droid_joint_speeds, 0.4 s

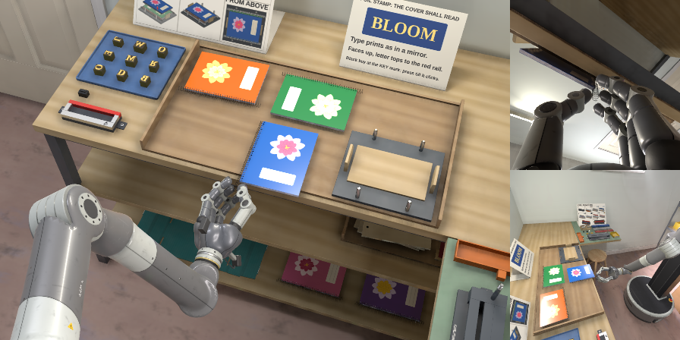R joints -26 91 -29 95 54 -101 -57, 774 -11 20, 100 3 0, -2 89 -46, 12, tips 0 -18 176, 30 10 178, 0 17 178, -30 8 178. Torso joints 823. Base. Camera -32 -344 1303, 56 19 -81, 32 -95 -1

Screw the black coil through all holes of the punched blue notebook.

[0.49, -0.20, 0.49, -0.01, -0.36, -0.21, 1.66, 1.00, 0.000, 0.028, -0.010, 0.000, -0.005, -0.005, 0.000, -0.016, -0.005, 0.000, -0.009, -0.005, -0.001, 0.000, 0.000, 0.000]
